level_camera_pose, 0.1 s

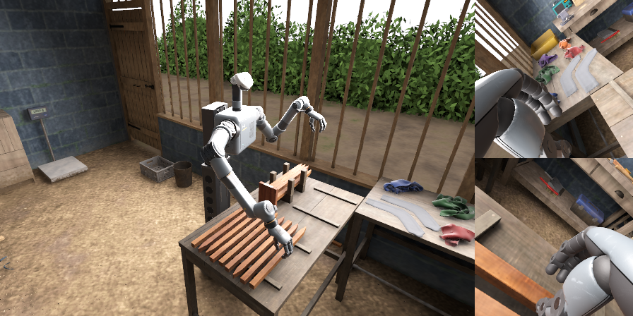R 214 949 953, -1 100 0, 77 0 -64, 32, tips 17 23 124, 26 71 124, 6 71 124, -15 71 121. L 553 646 1761, 15 98 -12, -77 19 60, 32, tips 17 -23 123, 26 -71 125, 6 -71 124, -15 -72 121. Base. Camera 1815, 0 44 90, 100 0 0
R553737488499600500577500436032t500500500i500500500m500500500r500500500 L638662690515598488423519560032t500500500i500500500m500500500r500500500 B500500500

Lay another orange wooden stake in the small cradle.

R553737488499600500577500436031 L638662690515598488423520560032
